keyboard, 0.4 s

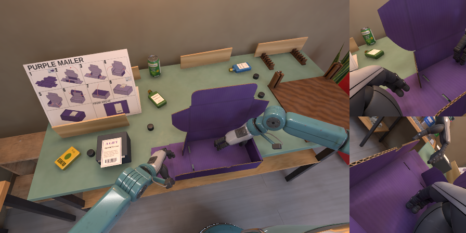R 206 700 353, -4 99 14, -99 -1 -15, 84, tips 15 -3 124, 21 95 126, 4 96 125. L -34 662 246, 45 89 0, 4 -2 -100, 84, tips 15 3 124, 21 -96 125, 4 -96 125. Base. Camera 1517, -3 81 59, 100 4 0

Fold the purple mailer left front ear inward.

R> x1 thumb 0 1 1 L> a8 f9 s2 i1 q2 l2
